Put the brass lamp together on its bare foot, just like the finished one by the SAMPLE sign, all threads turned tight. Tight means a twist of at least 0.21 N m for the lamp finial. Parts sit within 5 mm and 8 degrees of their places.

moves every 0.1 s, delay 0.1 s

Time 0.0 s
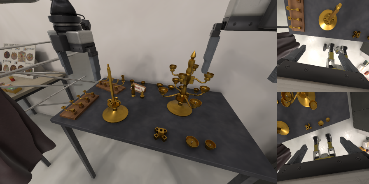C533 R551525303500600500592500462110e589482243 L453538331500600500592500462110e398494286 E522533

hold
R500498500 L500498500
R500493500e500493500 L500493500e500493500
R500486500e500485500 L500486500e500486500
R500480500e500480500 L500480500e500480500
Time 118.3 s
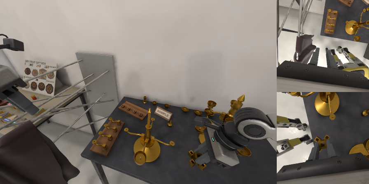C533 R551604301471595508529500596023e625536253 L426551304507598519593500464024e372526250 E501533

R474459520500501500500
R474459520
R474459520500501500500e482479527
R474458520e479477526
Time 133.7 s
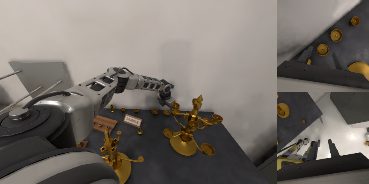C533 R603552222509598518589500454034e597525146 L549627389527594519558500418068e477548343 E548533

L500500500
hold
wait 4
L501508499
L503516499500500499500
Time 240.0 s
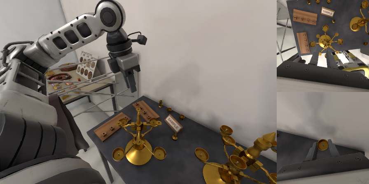C533 R646609314520568571596500473034e613544212 L493552333518598510547500412024e416527328 E542533

R498446501500490500500e503483491
R498447500500490500500
R497447501500490500500
R495448500500489500500
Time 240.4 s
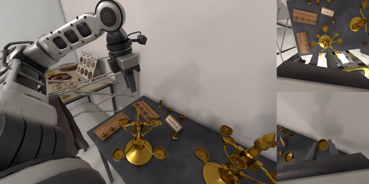C533 R645586314509568573599500488034e615537208 L493552333518598509547500412024e416527328 E542533

R486449500500489500500
R477454499500489500500e499481496
R465464499500488500500e499483493
R454474498500487500500e500488492
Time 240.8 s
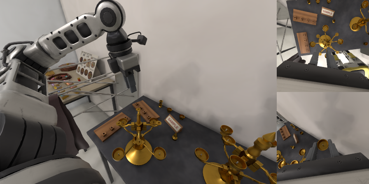C533 R639564314497568573600500504034e614530206 L493552333518598509547500412024e416527328 E542533

R448485498500487500500e500492491
R446494498500487501500
R445499497500487501500
R444500497500486500500
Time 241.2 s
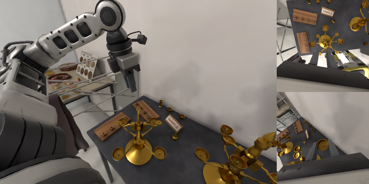C533 R617556313483568571597500523034e614525203 L493552333518598509547500412024e417527328 E542533

R444501497500486500500
R444501497500487501500e499497505
R444502497500487501500e498495508
R444503497500487500500
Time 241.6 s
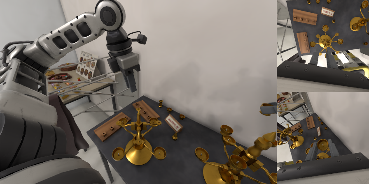C533 R592556312469568566591500542034e614525203 L493552333518598509547500412024e417527328 E542533

R445505497500487500500
R446506496500487500500
R446507496500487500500
R446508496500488500500e495498519
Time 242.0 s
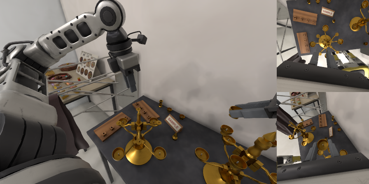C533 R568558310457568559580500559034e613525209 L493552333518598509547500412024e417527328 E542533

R446509496500488501500e493497522
R446510496500489501500
R446510496500489500500
R447510496500490500500
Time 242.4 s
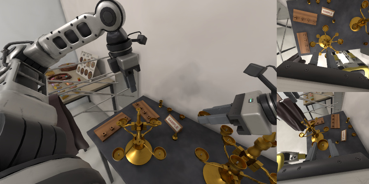C533 R541563308446568549567500574034e609524222 L493552333518598510547500412024e416527328 E542533

R447510496500491500500
R447510497500491500500e482497531
R449510497500492500500e479495531
R452511497500493500500e478495529
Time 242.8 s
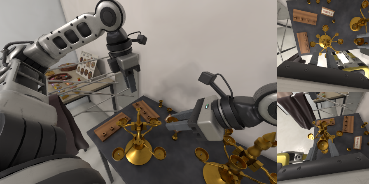C533 R521567307440568542557500582034e603524232 L493552333518598510547500412024e416527328 E542533

R458513497500494500500e480499525
R466513498501496501500e481500521
R476514498
R485513499500499500500
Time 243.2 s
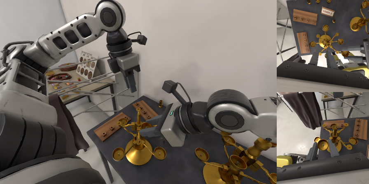C533 R502572306436568536550500587034e594523244 L493552333518598509547500412024e417527328 E542533

R493508499
hold
hold
hold
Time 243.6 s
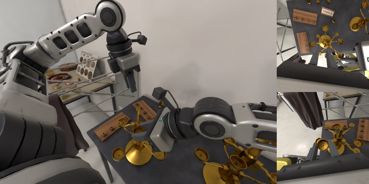C533 R498576305436568536549500587034e591523246 L493552333518598509547500412024e416527328 E542533

hold
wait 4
R500507500
R500513499
R500513499
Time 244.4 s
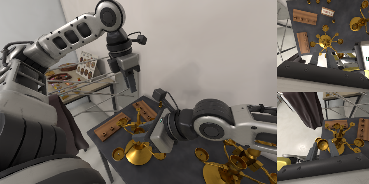C533 R498578305436568536549500587034e591524247 L493552333518598509547500412024e416527328 E542533

R500510500
R500508500
R500506500
R500505500
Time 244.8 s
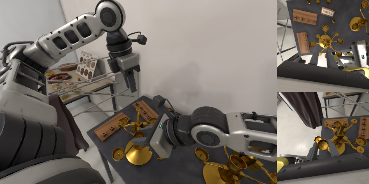C533 R498582305436568536549500587034e591526247 L493552333518598509547500412024e416527328 E542533

R500504500
R500502500
hold
hold
R500500500500500500513
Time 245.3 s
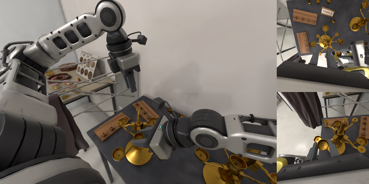C533 R498584305436568536549500587034e591527247 L493552333518598509547500412024e416527328 E542533

hold
hold
hold
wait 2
R508486494500501500500
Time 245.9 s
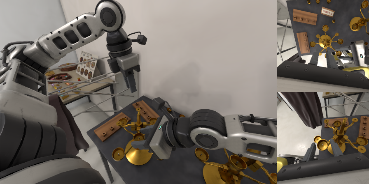C533 R498584305436568536549500587047e591527247 L493552333518598509547500412024e416527328 E542533

R519472487500502499500e515479480 L502502498500500500532
R531471480499506498500e520471469 L511509487500502500500
R539479475497511496500 L520518475500505501500
R544485472496515495500 L526524467500508501500
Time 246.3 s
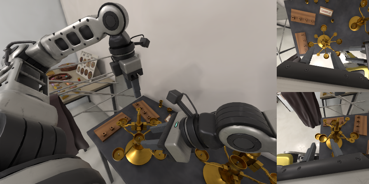C533 R508573299440570539555500584047e597519239 L496555329518598509545500411056e418526328 E542533

R547489471495516494500 L529527463499509501500
R547490470494518494500e515477451 L530528461499511501500
R548491470493520494500e511479450 L530528461499512501500
R548491470492521494500e508484450 L530528462500513500500
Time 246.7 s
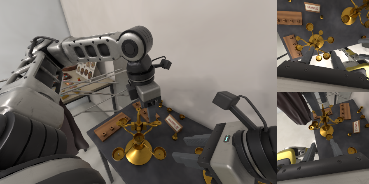C533 R528568286458577547574500567047e605508219 L508567313517598506531500405056e430523334 E542533

R548491469491522495500e506489449 L530528462500513500500
R548491468491523495500e503493450 L530528462499514501500
R548492468490523496500e501497451 L530528462499515501500
R548491468490523497500e498501454 L530527462500515501500
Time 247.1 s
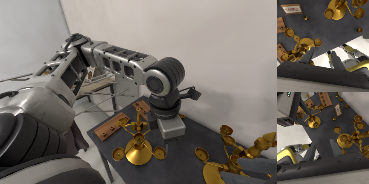C533 R549564272480586548592500539047e608503196 L521579296516599502511500401056e453521340 E542533

R548491467490523497500 L530528462500515501500
R548491467489523498500 L530528462500515501500e561509489
R548491467489523499500 L530528462500515501500e558511484
R547490467490521499500 L530528463500515501500e555514479
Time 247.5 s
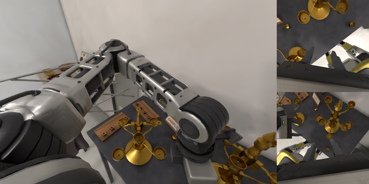C533 R570560258497592538600501505047e607506176 L534591279514599499488500401056e480524338 E542533

R546490466490520500500 L531528463500515501500
R545490467491518501500 L531527463500515501500
R543490469493516501500 L530528463501514501500
R538492472494513501500 L530528463501513501500
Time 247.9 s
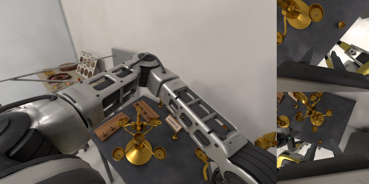C533 R589555244505596526597501477047e605514162 L547603263510599496466500406056e503531327 E542533

R533493476495511501500 L530528463500512500500
R526494482496508500500 L530528464500511500500
R519495487497505500500e497503493 L528527466501509500500e527518461
R510498493 L525524471501507500500e522515463
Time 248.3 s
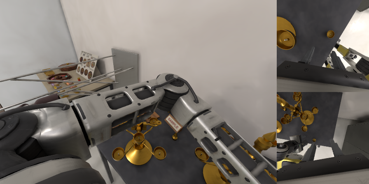C533 R603552234507598519593501463047e604521155 L561617244508600495449500414056e522543307 E542533

L521522476500506500500
R500500500 L515520483500504500500e508520478
L510516490e502522487
L506509496e499515495
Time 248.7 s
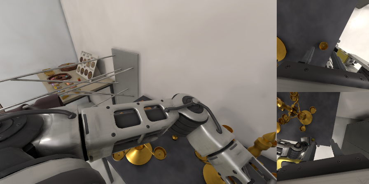C533 R603552233507598518593500463047e603521155 L567625236507600495444500417056e526549298 E542533

L502503499
hold
hold
hold
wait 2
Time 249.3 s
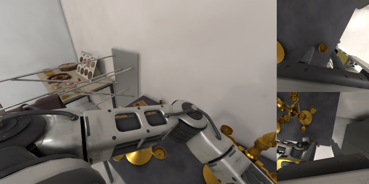C533 R603552233507598518593500463047e603521155 L568627236507600495444500417056e526553296 E542533

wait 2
L500508499e497510500
L499517499500501500500e495520498
L499520500e496520496
L499519500
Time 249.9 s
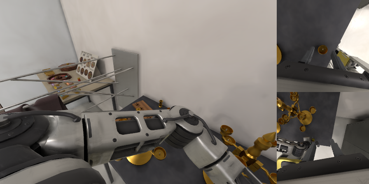C533 R603552233507598518593500463047e603521155 L568633235507600495443500418056e524559295 E542533

L500514499
L500509500e497510498
L500505500e496511499
L500503500e497508500
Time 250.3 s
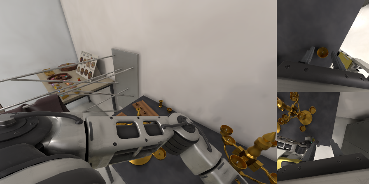C533 R603552233507598518593500463047e603521155 L568637235507600495443500418056e524562295 E542533

Le499504499
hold
hold
L500500500500500500487
